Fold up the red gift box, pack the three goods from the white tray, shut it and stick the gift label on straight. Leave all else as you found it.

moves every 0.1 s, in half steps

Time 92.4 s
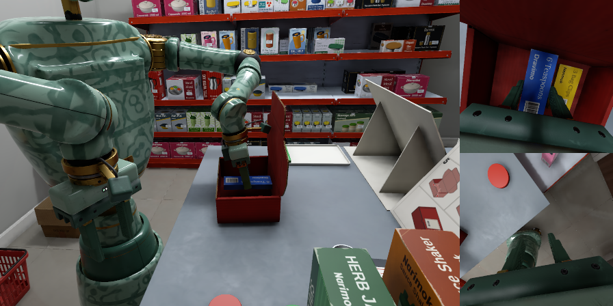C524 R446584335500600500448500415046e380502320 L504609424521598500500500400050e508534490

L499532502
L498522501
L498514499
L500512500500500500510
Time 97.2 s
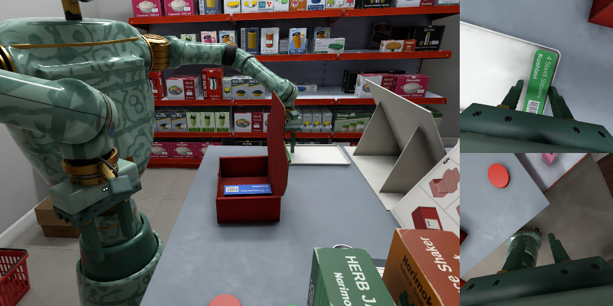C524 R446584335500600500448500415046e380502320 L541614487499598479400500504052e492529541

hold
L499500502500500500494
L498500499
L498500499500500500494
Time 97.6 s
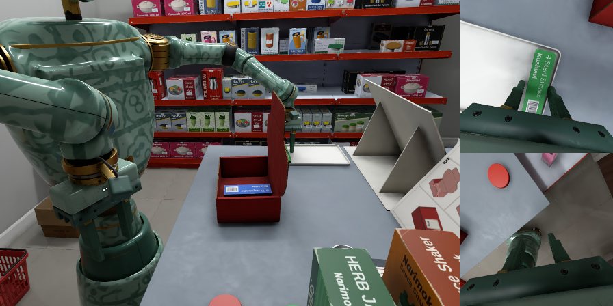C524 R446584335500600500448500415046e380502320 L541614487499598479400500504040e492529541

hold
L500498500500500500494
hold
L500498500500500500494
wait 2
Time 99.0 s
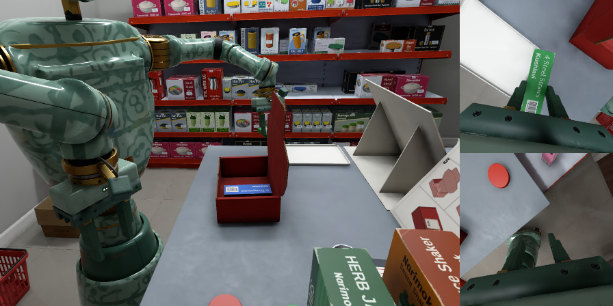C524 R446584335499600500448500415046e380502320 L528595487507598480405500467039e481524553

L435494502500462500500
L435496502499464502500
L436494500499464502500
L438494494499462502500
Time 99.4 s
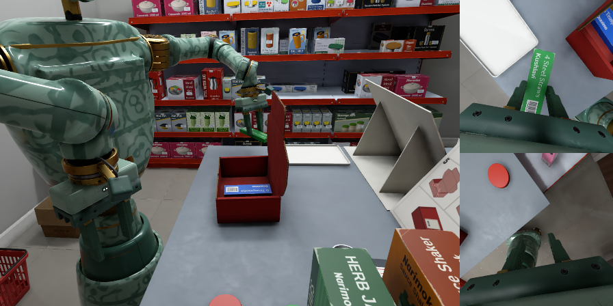C524 R446584335499600500448500415046e380502320 L512594487513598483420500440039e475523558

L441496482499462502500
L446496471500462500500
L460496456500462500500
L471498447499462502500
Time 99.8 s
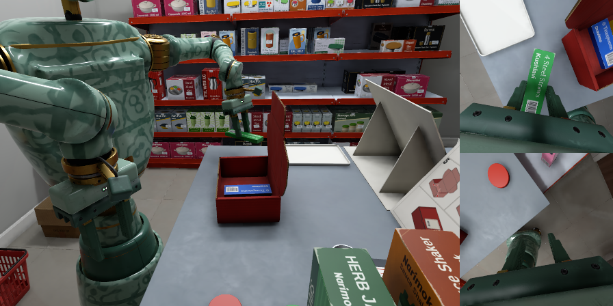C524 R446584335500600500448500415046e380502320 L502593480517598487440500420039e477523556

L483498440499462502500
L492498436500462500500e569510434
L497498435500464500500e568506423
L498496435498464499500e560504423
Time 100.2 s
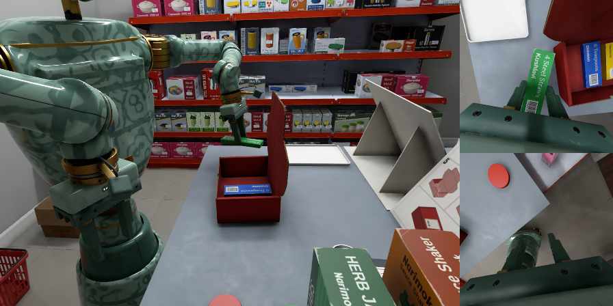C524 R446584335500600500448500415046e380502320 L501593468519598492461500408039e491526543

L498496435498462499500e555504417
L498496435498462501500
L498498435499462502500
L497498433500464500500
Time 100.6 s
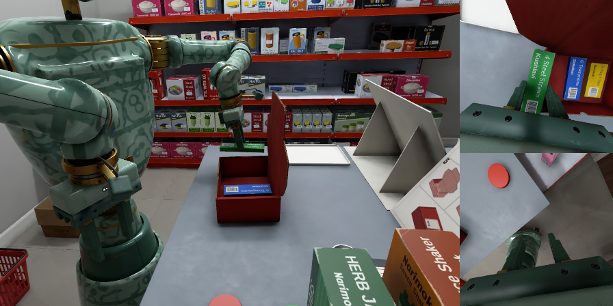C524 R446584335499600500448500415046e380502320 L501592453520598498491500400039e502526525

L496498420498476499500
L496496412498488499500
L497496441
hold
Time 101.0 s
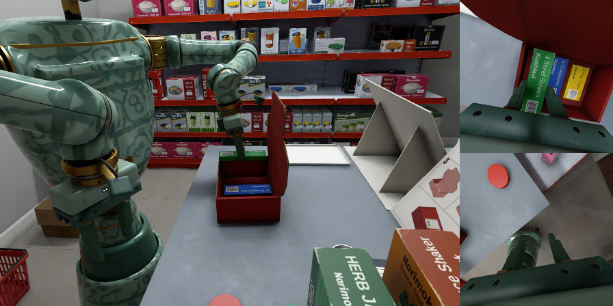C524 R446584335499600500448500415046e380502320 L501592439521598500500500400039e508525507

hold
hold
L500500500
hold
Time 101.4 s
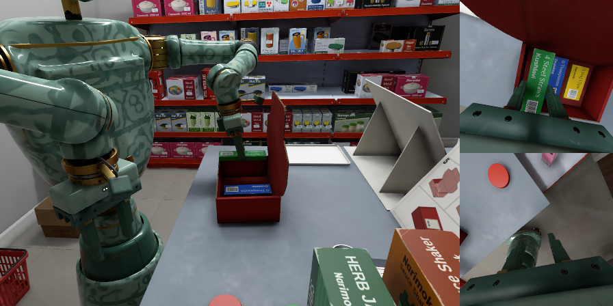C524 R446584335500600500448500415046e380502320 L501592439521598500500500400039e508525507

L504512499
L515534500500498500500
L519554499
L511562499
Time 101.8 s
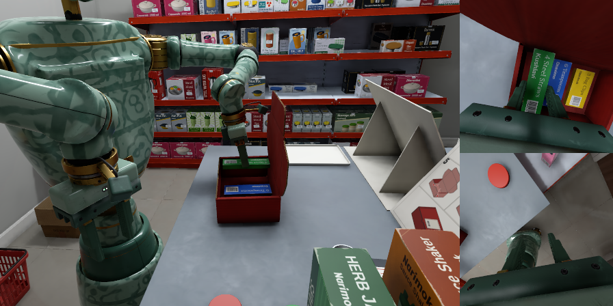C524 R446584335500600500448500415046e380502320 L504601438521598500501500400039e507529506

L502560501
L498550499
L498538499
L500526500
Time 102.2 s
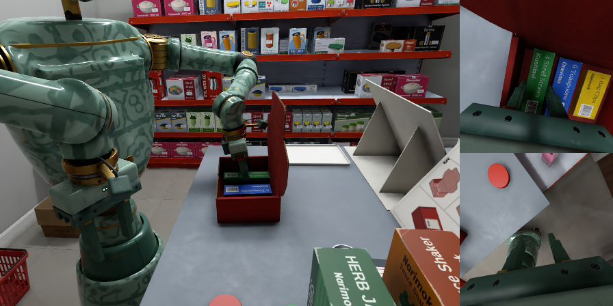C524 R446584335500600500448500415046e380502320 L504610438521598500500500400039e507536505

L499518502
L499514502
L500510500500500500510
L498504499500500500507
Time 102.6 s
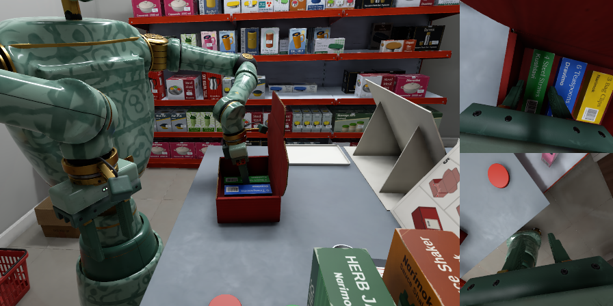C524 R446584335500600500448500415046e380502320 L504613438521598500500500400049e506538505

L498500499
hold
L498478501
L496440501
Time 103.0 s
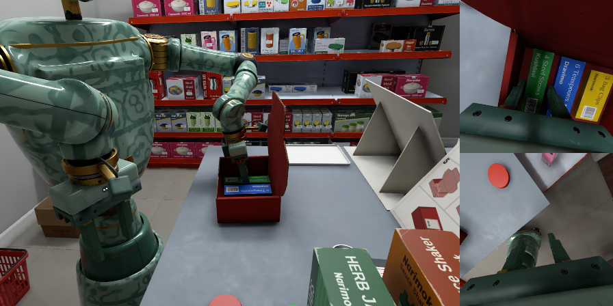C524 R446584335499600500448500415046e380502320 L504612438521598500500500400046e507537505

L493410502
L491402502
L493424502
L498464501
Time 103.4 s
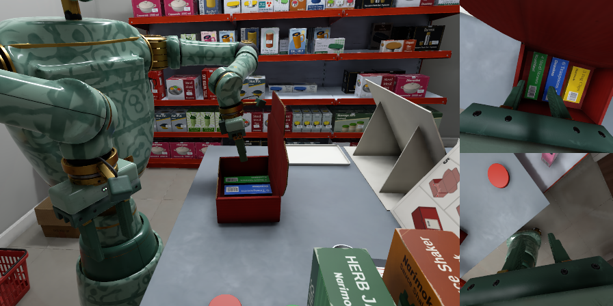C524 R446584335500600500448500415046e380502320 L502593438521598499500499400046e508527507

hold
hold
L498498499
B500499503
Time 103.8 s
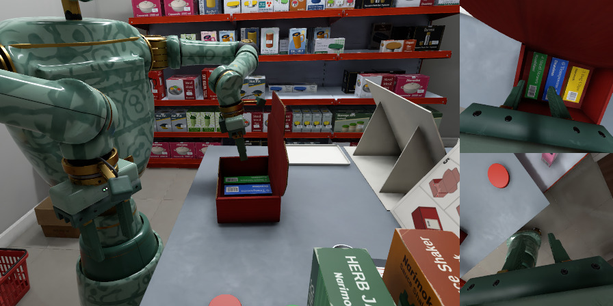C524 R446584335499600500448500415046e380502320 L502593438521598500501500400046e508526507

B501495512
B503490525
B505486538
B507481550
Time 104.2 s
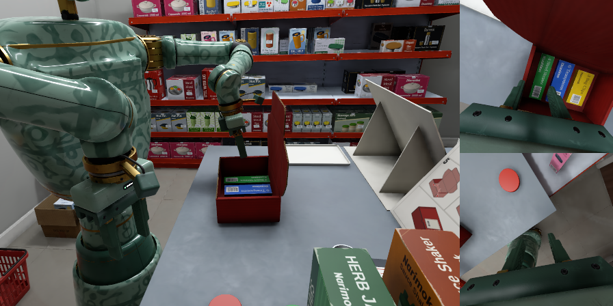C524 R454584336500600500455500411046e388502316 L502593444521598502509500400046e503526511

B508477560
B509475568
B510472574
B510471577
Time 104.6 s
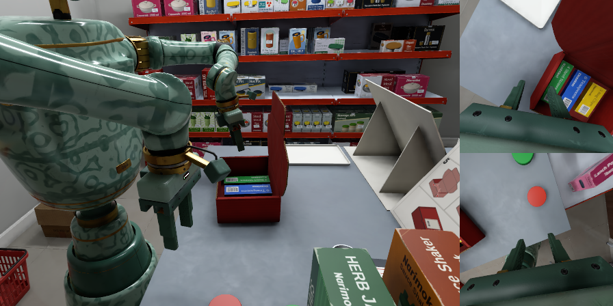C524 R474584342499600500474500403046e412502309 L498593457520598506529500404046e486526522

L500500500 B510471577
B510472575
B510474570
B509476564
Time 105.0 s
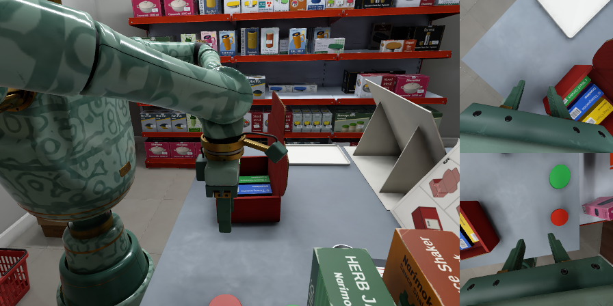C524 R493584351499600500496500400046e440502306 L492593469518598510549500413046e466526531

B507479554
B505483542
B503489530
B502494517
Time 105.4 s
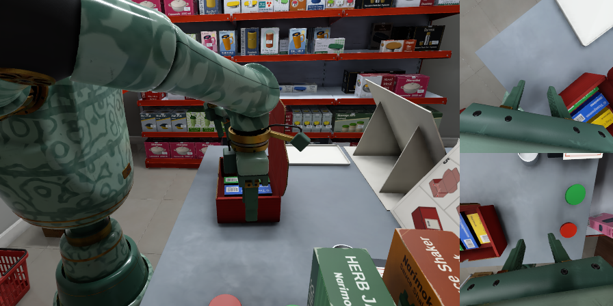C524 R502584358499600500507500400046e456502307 L487593475517598512559500419046e453526533

hold
hold
hold
hold
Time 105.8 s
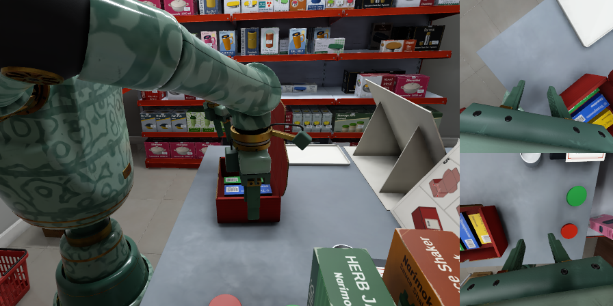C524 R502584358500600500508500400046e458502307 L487593475517598512559500419046e452526533

hold
R501490502508514500460 L501482488501516502524
R505478503514528502460 L502464476501532502500
R508476502518534503460 L504456470501540502500
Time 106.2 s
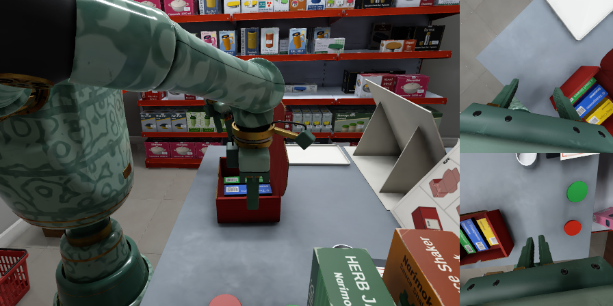C524 R503581359499600506494506400000e456502306 L488589472517598510546501411070e453525532

R512478503518534503489 L504456470503540505500
R517482507518534503500 L504456470503538505500
R521482506518534501500 L504458470503538505500
R521486506518534501500 L504458470503540505500
